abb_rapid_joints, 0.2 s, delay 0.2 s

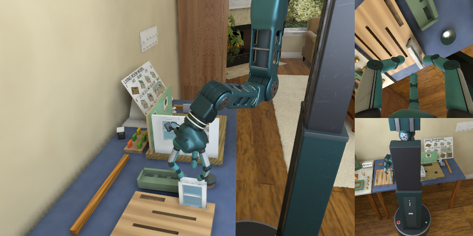R joints -68 -11 118 -20 -73 -150, 222 258 162, 0 0 -100, -79 -61 0, 48, tips 0 -32 152, 28 16 152, -28 16 152. Torso joints 835. Base. Camera 13 805 631, 37 -82 -44, -92 -39 -5
MoveAbsJ [-68.2,-10.7,118.2,-20.0,-72.7,-149.6], vmax, fine, tool0;
g_MoveTo 48.1;
Set_thumb [0.0,-32.2,152.3];
Set_index [28.3,16.3,152.2];
Set_middle [-27.9,16.1,152.1];
Set_torso [834.9];
Set_base [0.0,0.0,0.0];

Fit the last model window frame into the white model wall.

MoveAbsJ [-68.3,-11.0,116.3,-20.1,-70.5,-149.3], vmax, fine, tool0;
g_MoveTo 47.9;
Set_thumb [0.0,-32.4,152.0];
Set_index [28.3,16.3,152.3];
Set_middle [-28.5,16.6,152.3];
Set_base [-0.1,0.0,0.0];
